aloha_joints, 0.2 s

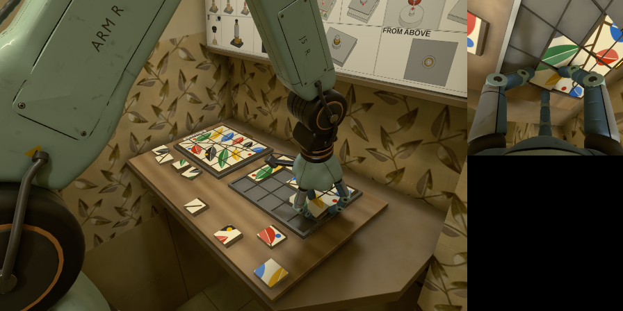R joints 16 32 116 21 16 -16, 446 -121 840, 17 1 -98, 93 -33 16, 45, tips 0 -28 146, 28 17 147, -27 16 146. Torso joints 276. Base. Camera -68 -288 1294, 70 50 -51, 54 -84 -9
[0.282, 0.556, 2.023, 0.360, 0.281, -0.276, 0.32, 0.000, -0.028, 0.146, 0.028, 0.017, 0.147, -0.027, 0.016, 0.146, 0.276, 0.000, 0.000, 0.000]

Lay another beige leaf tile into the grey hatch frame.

[0.281, 0.557, 2.023, 0.360, 0.281, -0.276, 0.21, 0.000, -0.019, 0.143, 0.012, 0.010, 0.141, -0.012, 0.010, 0.141, 0.276, 0.000, 0.000, 0.000]
